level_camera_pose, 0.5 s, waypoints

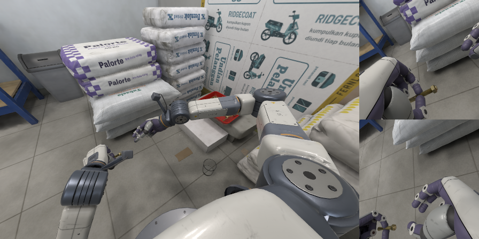R -184 412 319, -70 41 -59, -39 47 79, 24, tips 15 27 124, 24 66 125, 6 66 125, -10 40 66, -22 39 59. L -270 449 245, -3 93 35, 62 30 -72, 0, tips 18 -34 107, 20 -50 108, 7 -45 63, -10 -43 56, -22 -41 51. Base. Head -32 44. Camera 834, 0 69 72, 100 0 0
R454603330430541441461547579024t500500500i500500500m500500500r500500500l500500500 L432612311497593535562530428000t500500500i500500500m500500500r500500500l500500500 B500500500 E500500

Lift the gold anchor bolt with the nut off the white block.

R458602327424525441460554574024t500501499 L444609319498591541564533431000t502489496i503514488l501501500
